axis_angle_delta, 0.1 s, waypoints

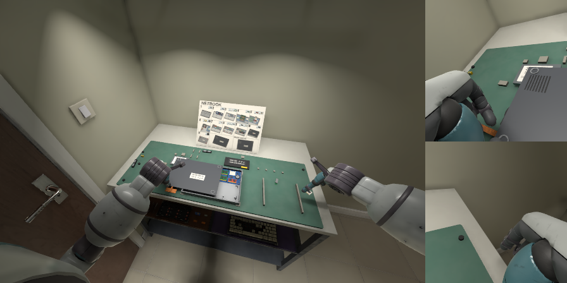R 658 -368 82, 19 20 -96, 66 -75 -2, 85, tips 22 -14 152, 21 129 153, 9 54 93. L 532 357 59, 7 -4 -100, -67 -74 -1, 10, tips 24 -37 133, 26 -79 135, 9 -54 93. Base. Head 13 41. Camera 131 19 722, 74 17 -65, 22 -98 0

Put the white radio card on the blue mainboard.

right position: 0.2 -0.2 -0.2; rotation: -0.10 0.06 0.99 6.1; gripper: 6.9; thumb: 0.0 1.3 0.2; index: 0.0 -0.9 0.2; middle: 0.0 0.0 0.0
left position: 0.0 0.0 0.1; rotation: 0.97 0.07 -0.22 0.8; gripper: 1.0; thumb: 0.0 0.0 0.0; index: 0.0 0.0 0.0; middle: -0.1 0.0 0.0
base: 0.0 0.1 0.0
head: -0.1 0.0
